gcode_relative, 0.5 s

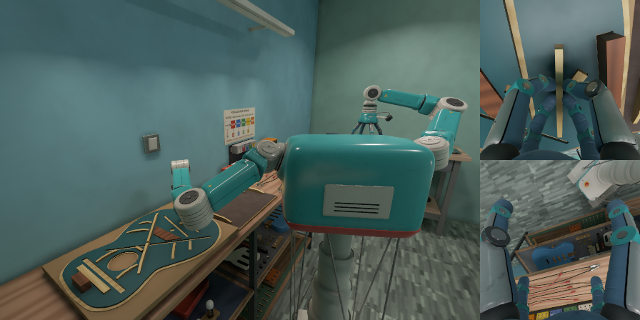R 371 -195 346, 0 0 -100, 0 100 0, 126, tips 0 -73 123, 72 0 123, 0 72 123, -72 0 123. L 29 615 66, -2 -2 -100, 100 9 -2, 13, tips 0 12 123, 14 0 123, 0 -14 123, -12 0 123. Base. Camera -768 257 556, 95 14 -28, 14 -99 -2

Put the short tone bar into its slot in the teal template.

T2 G91 G1 X0.8 Y0.7 Z-8.4 A-0.4 B0.4 C0.0 S0.0
